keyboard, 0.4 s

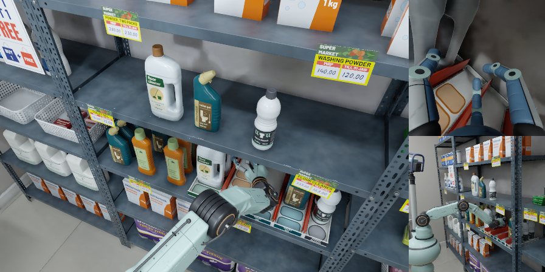R 204 956 862, -6 18 98, 100 0 6, 64, tips 0 -79 147, 19 11 147, -18 10 146. Base. Camera 1071, 0 69 72, 100 0 0

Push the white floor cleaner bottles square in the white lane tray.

> a3 s1 z8 thumb 0 -12 -6
